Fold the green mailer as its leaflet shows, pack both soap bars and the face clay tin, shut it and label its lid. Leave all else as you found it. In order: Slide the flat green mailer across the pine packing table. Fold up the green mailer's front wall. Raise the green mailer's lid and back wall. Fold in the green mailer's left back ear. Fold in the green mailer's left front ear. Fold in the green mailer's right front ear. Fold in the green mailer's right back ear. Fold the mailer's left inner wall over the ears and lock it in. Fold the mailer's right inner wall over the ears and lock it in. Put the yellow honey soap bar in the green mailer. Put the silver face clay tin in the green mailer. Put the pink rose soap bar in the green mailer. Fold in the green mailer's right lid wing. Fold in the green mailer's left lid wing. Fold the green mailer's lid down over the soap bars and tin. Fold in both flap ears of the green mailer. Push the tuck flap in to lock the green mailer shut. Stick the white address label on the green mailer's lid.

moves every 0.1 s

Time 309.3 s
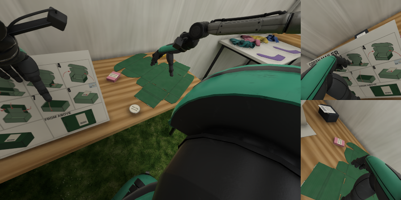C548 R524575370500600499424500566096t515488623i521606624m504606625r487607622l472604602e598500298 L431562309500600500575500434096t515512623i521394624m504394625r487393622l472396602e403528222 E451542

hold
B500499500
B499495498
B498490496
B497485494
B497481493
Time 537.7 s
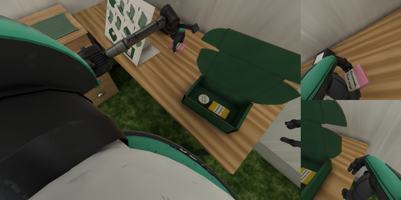C563 R609602268463587533566499575045t515517624i524577625m506577625r490540566l479539560e607513164 L531609387500600501446501416050t515488624i524422625m507423625r490458556l478458551e448571323 E535559

L470490460499511500500
L470489458499510500500e450491490
L476490456499509500500e456488490
L485492454499507500500e466489491
L496493452499504500500
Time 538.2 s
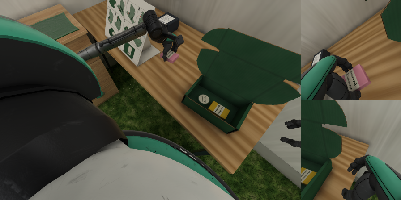C563 R609602268463587533566499575045t515517624i524577625m506577625r490540566l479539560e607513164 L520605364500600501434501425050t515488624i524422625m507423625r490458556l478458551e424567318 E535559

L506494450
L513494449
L516495449
L520496453
L526497457
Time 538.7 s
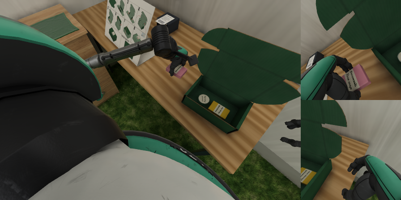C563 R609602268463587533566499575045t515517624i524577625m506577625r490540566l479539560e607513164 L527602338500600501433500425050t515488624i524422625m507423625r490458556l478458551e426572316 E535559

L534499460
L539500463
L541500466
L541500466500501500500
L541501466
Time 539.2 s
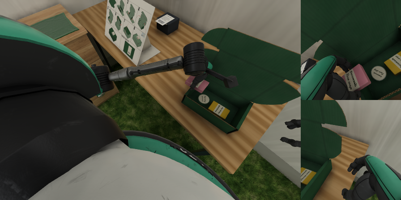C563 R609602268463587533566499575045t515517624i524577625m506577625r490540566l479539560e607513164 L545602321500600500433500426050t515488624i524422625m507423625r490458556l478458551e449582314 E535559

L542503466e547507492
L542504467
L542506468
L537506471
L531506476
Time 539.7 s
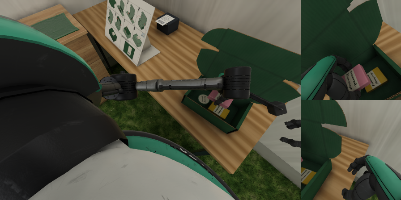C563 R609602268463587533566499575045t515517624i524577625m506577625r490540566l479539560e607513164 L568605303499600500433500426050t515488624i524422625m507423625r490458556l478458551e472586307 E535559

L520503485
L508501494
hold
hold
L500502500
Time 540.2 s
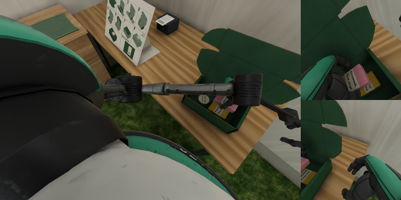C563 R609602268463587533566499575045t515517624i524577625m506577625r490540566l479539560e607513164 L572606300500600500433500426050t515488624i524422625m507423625r490458556l478458551e478586305 E535559

L503513497
L505526495e498504496
L504532496e496505496
L502531499e494505496
L500523499
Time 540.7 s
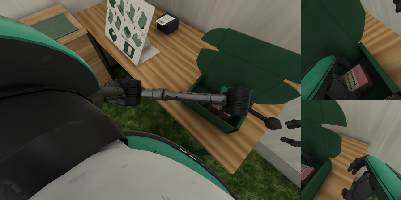C563 R609602268463587533566499575045t515517624i524577625m506577625r490540566l479539560e607513164 L574620299500600500433500426050t515488624i524422625m507423625r490458556l478458551e476588303 E535559

L499513500
L499506500
hold
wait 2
L500500500
L500503500
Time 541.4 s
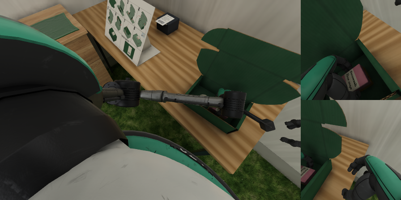C563 R609602268463587533566499575045t515517624i524577625m506577625r490540566l479539560e607513164 L574622299500600500433500426050t515488624i524422625m507423625r490458556l478458551e475588302 E535559

L500505499
L500506499
L500499500
hold
hold
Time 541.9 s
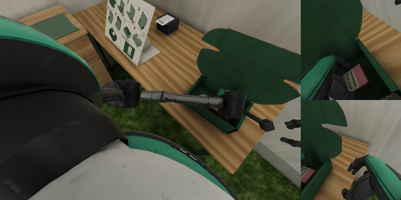C563 R609602268463587533566499575045t515517624i524577625m506577625r490540566l479539560e607513164 L574623299500600500433500426050t515488624i523423625m507423625r490458556l478458551e475589302 E535559

Lt501486499i500506500m499508498r500499500
hold
hold
hold
Re499506496
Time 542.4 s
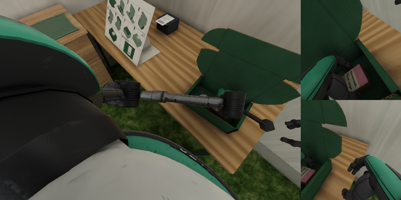C563 R609602268463587533566499575045t515517624i524577625m506577625r490540566l479539560e607513164 L574623299500600500433500426050t515488624i524423626m506423625r490457556l478458551e475589302 E535559

Re498511492
Re498512493
Re498511494
Re497513492
hold
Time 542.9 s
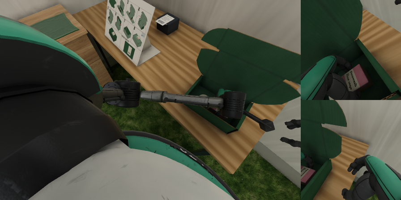C563 R609602268463587534566499575045t515517624i524577625m506577625r490540566l479539560e606519160 L574623299500600500433500426050t515488624i524423626m506423625r490457556l478458551e475589302 E535559

R499500500e498509495
Re497511493
hold
Re498509496
hold
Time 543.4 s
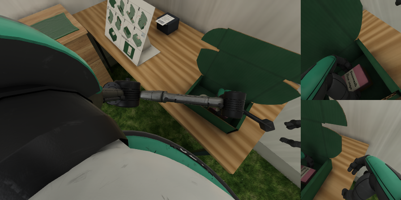C563 R609602268463587534566499575045t515517624i524577625m506577625r490540566l479539560e605523158 L574623299500600500433500426050t515488624i524423626m506423625r490457556l478458551e475589302 E535559

Re498509496
hold
Re498509496
hold
Re498509497 Le500500500
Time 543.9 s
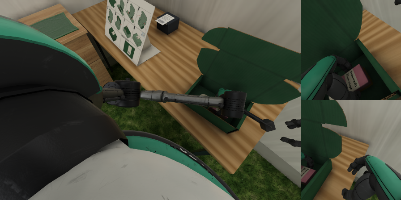C563 R609602268463587533566499575045t515517624i524577625m506577625r490540566l479539560e604527156 L574622299500600500433500426050t515488624i524423626m506423625r490457556l478458551e475589302 E535559

hold
Re498509497 Le500499499
hold
R500499501500500500500e497510497 Le500500499
Re496510497
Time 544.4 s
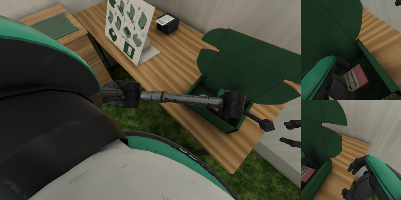C563 R609602268463587533566499575045t515517624i524577625m506577625r490540566l479539560e603531154 L574623299500600500433500426050t515488624i524423626m506423625r490457556l478458551e475589302 E535559

Re495511496 Lt499486499
Re495512496
Re495512495
Re495513496
Re494514495
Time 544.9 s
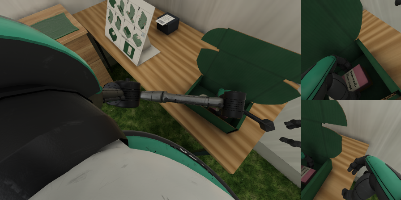C563 R609602268463587533566499575045t515517624i524577625m506577625r490540566l479539560e600537152 L574622299500600500433500426050t515488624i524423626m506423625r490457556l478458551e475589302 E535559

Re495513498
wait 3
Lt502485499
L499500500t501487499m500507498
Lt500494500i500502500m500503499
Lt499500500i500499500m500499500
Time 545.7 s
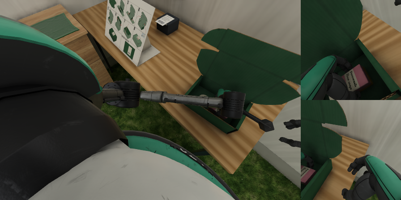C563 R609602268463587533566499575045t515517624i524577625m506577625r490540566l479539560e599541152 L574623299500600500433500426052t514489625i524422626m506422625r490457556l478458551e475589302 E535559

Lt500501500i500499500
Lt500502500i500498500m500499500
Lt500502500i500498500m500498500
Lt500504500i500496500m500496500
Lt500507500i500491500m500490500r500501502l500501501
Lt500504500m500492500r500502506l501502505
Lr500501504l500501504
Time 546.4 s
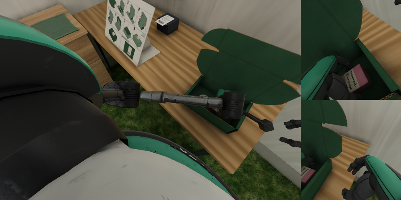C563 R609602268463587533566499575045t515517624i524577625m506577625r490540566l479539560e599541152 L574623299500600500433500426069t514496625i524412626m506412625r490459560l478460554e475589302 E535559

Ll500501503
Lr500500502l500500502
Lt501500500
Lr500500502l501500502
Lr500500502
R502500502501500502500 L500497500r500500502l500500502
R504500506504500504500 L500494500r500500502l500500502
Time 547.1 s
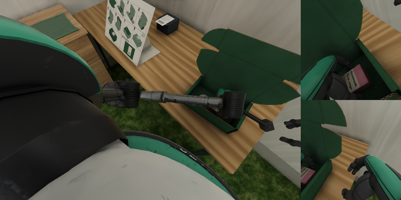C563 R610602269461586535566500575045t515517624i524577625m506577625r490540566l479539560e599541152 L574622299500600500433500426069t515496625i524411626m506411625r490459564l478461559e475589302 E535559

R504500506504500504500e507490505 L500494500
Re507487505 L500497500r500501501
Re506487505 Lr500501501
R499499500e505488503
Re503491502
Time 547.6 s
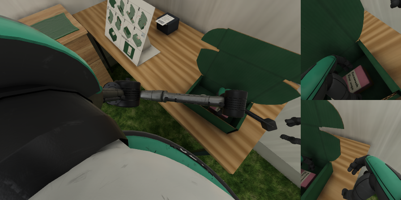C563 R610602270459583537566499575045t515517624i524577625m506577625r490540566l479539560e602534155 L574621299500600500433500426069t515496625i524411626m506411625r490460566l478461560e475588302 E535559

Re504492502
hold
Re503493503
Le501499501
Re503492503 Le501500502
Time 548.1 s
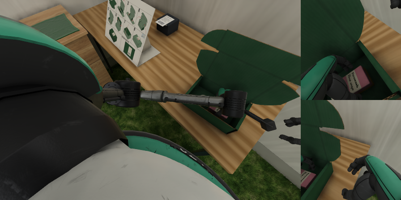C563 R610602270459584537566499575045t515517624i524577625m506577625r490540566l479539560e604532156 L574621299500600500433500426069t515496625i524411626m506411625r490460566l478461560e475588302 E535559

hold
Re503490504 L501498500e501499501
Le501500499
Re502493503 Le500500500
hold
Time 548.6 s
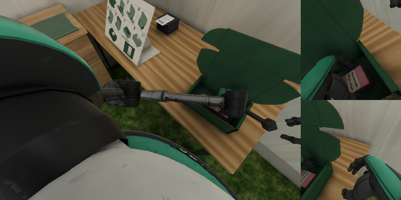C563 R610602270459584537566499575045t515517624i524577625m506577625r490540566l479539560e605528157 L574621299500600500433500426069t515496625i524411626m506411625r490460566l478461560e475588302 E535559

Re502494503 Le500500500
R500499501
Re502493504 Le500500500
hold
Re502492504 Le500500500
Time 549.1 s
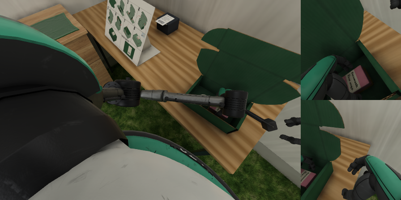C563 R610602270459584537566499575045t515517624i524577625m506577625r490540566l479539560e606525159 L574621299500600500433500426069t515496625i524411626m506411625r490460566l478461560e475588302 E535559

hold
Re502492504
Re502491504
R500500499e503488507
Re502490505
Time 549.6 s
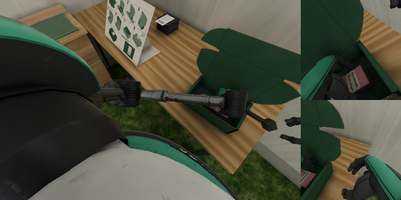C563 R610602270459584537566499575045t515517624i524577625m506577625r490540566l479539560e607521161 L574621299500600500433500426069t515496625i524411626m506411625r490460566l478461560e475588302 E535559

Re502490506
Re502492506 Lm500501500
R502500505503500503500e505492511 L498490500t500494500i500505500m500507500
R507499512507501507500 L496478499t500489500i500510500m500512500
R511500515510501511500 L494471498t500489500i500510500m500512500
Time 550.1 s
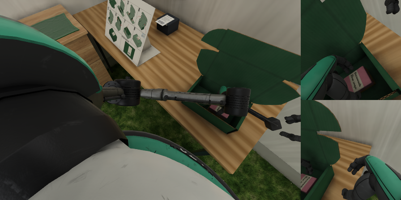C563 R612602274454578542567499575045t515517624i524577625m506577625r490540566l479539560e609517166 L573616298500600500433500426054t515488625i524419626m506420625r490460566l478461560e475588303 E535559

R513500518511501513500 L490470496499501500500t500490500i500511500m500512500
R512500521512501513500 L487472495497502500500t500490500i500512500m500505500
R511500522512501513500 L484482494496504500500t500490500i500506500m500505500
R511501519512501513500 L483492493495505500500t500497500i500505500m500504500
R508501514509501510500 L483497493494505500500t500499500m500501500
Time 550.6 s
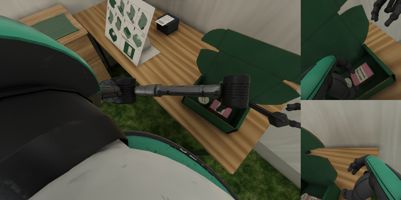C563 R617601285439555557568499574045t515517624i524577625m506577625r490540566l479539560e615517181 L565606295500600494428496430030t515477625i524431626m506431625r490460566l478461560e472588305 E535559

R505500509506501506500 L484499493493505500500t500494499i499505499m500503499r500500499l501500499
R502499504503501503500 L484499493494506499500t500497500i500501500m500501500r500500501l501500500
L484499493494506499500t500499500r500500501
L486499493495505500500
L489500495496503500500i500499500
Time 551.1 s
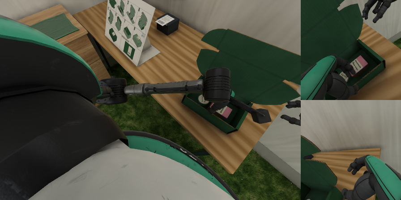C563 R618601287437550559568499573045t515517624i524577625m506577625r490540566l479539560e616519184 L557605291500599484422490438027t515474625i524433626m506432625r490460567l479461560e463589305 E535559

L494500497r500500499
hold
hold
R500500500 L500501500t500499500i500502500m500501500
L501510500t500494500i500506500m500505500
L502520500i500506500
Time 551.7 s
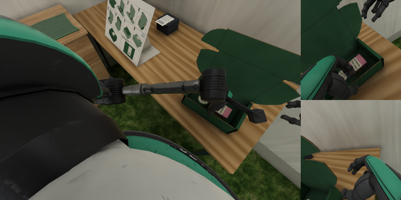C563 R618601287437550559568499573045t515517624i524577625m506577625r490540566l479539560e616519184 L556607291500599483422490438024t515473625i524434626m506433625r490460566l479461560e460590305 E535559

L502526499t500495500i500507500m500505500e493503498
L502524499t500495500i500507500m500505500
L501515500t500495500i500507500m500505500
L500505499t500495500i500507500m500505500
Lt500495500m500505500
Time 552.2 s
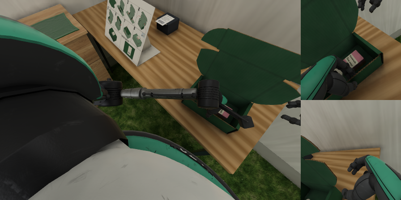C563 R618601286437550559568499573045t515517624i524577625m506577625r490540566l479539560e616519184 L557616291501599483422490438006t515464625i524444626m506442626r490460566l479461560e458590304 E535559

Lt500495500i499502499m500505500
Lt500495500m500506500
L500501500t500493497i499508497m500503498
Lt502479491i497516495m499508495r500500498l500500498
L500500500t504467482i495521491m499514491r500500497
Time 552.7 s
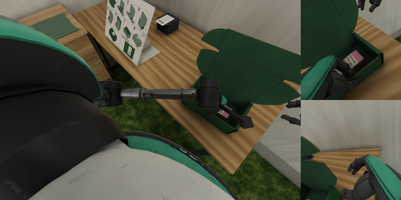C563 R618601286437550559568499573045t515517624i524577625m506577625r490540566l479539560e616519184 L557616291500599483422490438000t516461624i525446626m506448624r490460565l479461559e458591304 E535559

Lt505463479i493522489m499514491r500500497l500500497
Li493523489r500500497
Lm500513492r500500497l501499498
Lt504463479r500500497l501499498
Lr500500497l500499498
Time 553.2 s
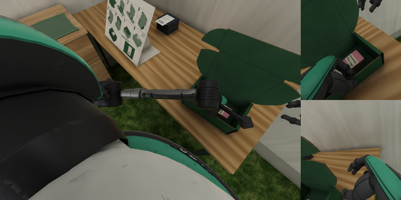C563 R618601286437550559568499573045t515517624i524577625m506577625r490540566l479539560e616519184 L557616291501599483422490438000t516460624i525447626m506449623r490460561l479460555e458591304 E535559

L500502500
L500505500m499512493r500499497l500500498
L500508500
L500509499l500499498
hold
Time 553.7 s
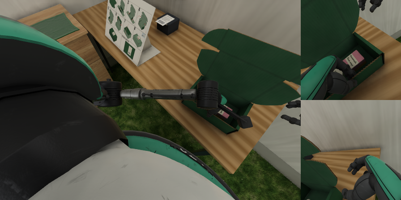C563 R618601286437550559568499573045t515517624i524577625m506577625r490540566l479539560e617519184 L558617291502599483422491438000t517461624i525448626m508450623r490459557l478459552e458591304 E535559

Li493521490m496513492r500499499l500499499
hold
hold
R508501515501499501500 L499509499r499498499
R513502531501498502500 L499510499
R507503539501498502500
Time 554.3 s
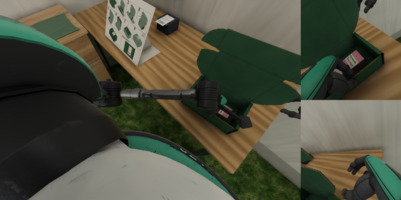C563 R621601295435548559567500574045t515517624i524577625m506577625r490540566l479539560e618519192 L558617291502599483422491438000t516461624i524448626m508450623r490457556l478458551e458591304 E535559

R497502535502499501500
R486501519502500502500e501502516 L499509499
R478500504502500502500e500498505
R476500491503500503500e500496497 L499508499
R476500485504500505500e500499490
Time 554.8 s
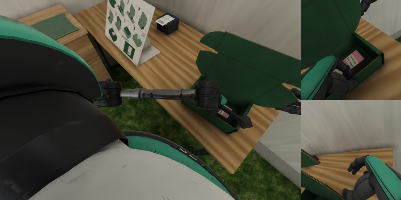C563 R612601299433543560566499575044t514518624i524577625m506577625r490540566l479539560e619519200 L558616291502599483422491438000t516461624i524448626m508450623r490457556l478458551e457591304 E535559

R475498486505500506500e500504487
R473495491506500507500e500505487
R471492499507500508500t502496500e501502501 L500509499
R472491506507500508500e501500510 Le500502500
R477492512504500505500t504493501e500498517
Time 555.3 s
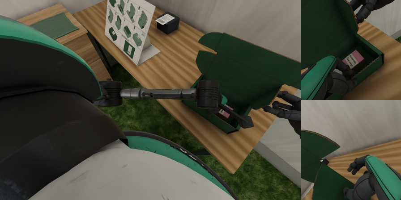C563 R598597297429528565567499574043t513519624i524577625m506577625r490540566l479539560e619520198 L558616291502599483422491438000t516461624i524448626m508450623r490457556l478458551e458591304 E535559

R484492515502500503500t503500501i500497500m500497500e499492520 L500508500
R488497513t501509501i500492500m500491500
R492498511t501512500i500488500m500488500 L499509499
R496499509t500512500i500488500m500488500
R498500507t501506498i500498499m500498498
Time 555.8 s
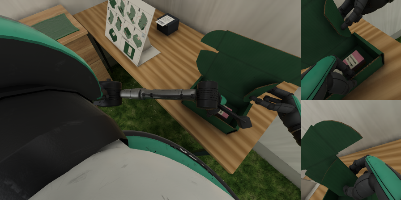C563 R594596303428526565567500574026t514525625i524566626m506566626r490540566l479539560e619519205 L558617291502599483422491438000t516461624i524448626m508450623r490457556l478458551e458591304 E535559

R498500506t502508497m500500498r500500498l500500498
R498500505t502514497i499496499m500495499r500500497
R499500505t502512498i499493499m500493499l501500497
R499500505i499492499m500492499r500501498l501501498
R498500505t501508498m500494498r500501498
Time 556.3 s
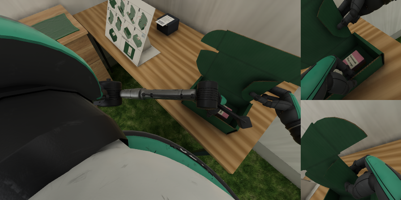C563 R593596305429526565567500574013t515534623i523562624m506562624r490541563l479540557e618520207 L558617291502599483422491438000t516461624i524448626m508450623r490457556l478458551e458591304 E535559

R498500505t501508498i500495499m500495499l500501499
R499500506t501509497i500496499m500495499l500500499
R499500506t501509497i500496499m500495499r500500499
R498500505t501509498i499495499m500495499l500500499
Rt501508498i499495499r500500499
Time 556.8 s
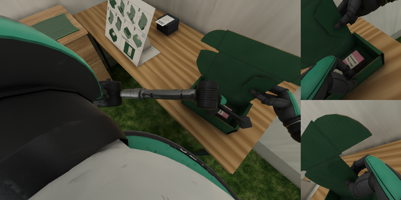C563 R592597307429526565567500574004t515539622i523558624m506558623r490541561l479540555e618520208 L558617291502599483422491438000t516461624i524448626m508450623r490457556l478458551e458591304 E535559

Rt502509497m499495498r500501498l500500499
Rt501508497
R499500501t500503499i500499499m500498499r500500501
R500500499t500499500i500501500m501501500l500500501
R501500498t500498500i500502500m501502500
R501500497t500498500i500502500m500502500
R502500496t500498500i500502500m500502500
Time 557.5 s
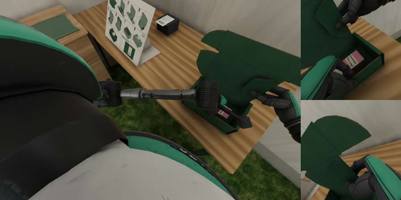C563 R592596306428526565567500574010t514536622i523561624m507561624r490541561l478540555e618520207 L558617291502599483422491438000t516461624i524448626m508450623r490457556l478458551e458591304 E535559

R503501495t501494500i500506500m500506500
R504501495t501487501i500512500m500512500r500500502l500500502
R504500495t501492502i501507501m500506501
R504500496t501488501i501507501m500506501r500499503
R504500496t501486501i500506501m500506501r500500502l500500501
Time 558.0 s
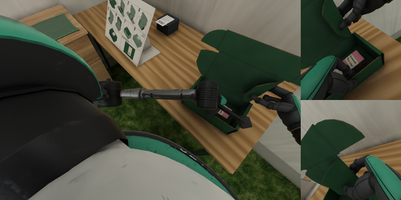C563 R594596303429526565567500574033t515523624i524572625m507571625r490541564l478540557e619520205 L558617291502599483422491438000t516461624i524448626m508450623r490457556l478458551e458591304 E535559

R506501494t501486500i500505500r500500502
R508501493t501490500l501500501
R509500493t500496500
R511500491500500499500t500504500
R517500481497500497500t499507500l500499501
